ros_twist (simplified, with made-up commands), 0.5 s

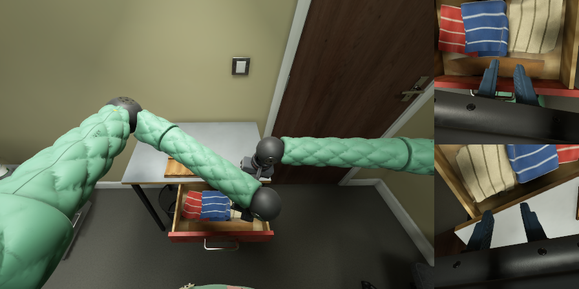R 543 -127 893, 12 21 -97, 10 97 22, 40. L 431 -90 867, 35 20 -92, -21 -94 -28, 23. Base. Head 0 46. Camera 144 -4 1515, 69 0 -72, 0 -100 0

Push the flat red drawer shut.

right_twist: {linear: {x: -0.005, y: -0.106, z: 0.057}, angular: {x: -0.10, y: 0.02, z: -0.16}}
right_gripper: {position: 0.053}
left_twist: {linear: {x: -0.063, y: 0.035, z: 0.003}, angular: {x: 0.13, y: -0.01, z: -0.55}}
left_gripper: {position: 0.026}
cmd_vel: {linear: {x: 0.000, y: 0.000}, angular: {z: 0.000}}
head: {pan: 0.00, tilt: 0.00}
